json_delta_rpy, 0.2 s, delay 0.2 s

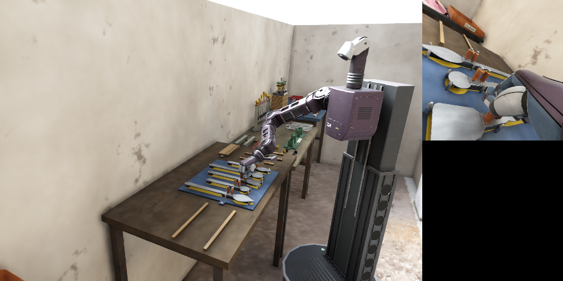R 514 -58 857, 29 19 -94, 93 18 32, 0, tips 29 55 86, 17 36 53, 4 34 53, -8 32 50, -19 32 46. Base. Camera 922 1104 1462, -20 -93 -32, -98 20 1

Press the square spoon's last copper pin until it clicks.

{"arm": {"position": {"x": -0.2, "y": 1.0, "z": -0.4}, "ring": {"ring_x": -0.9, "ring_y": 0.0, "ring_z": -0.4}}}
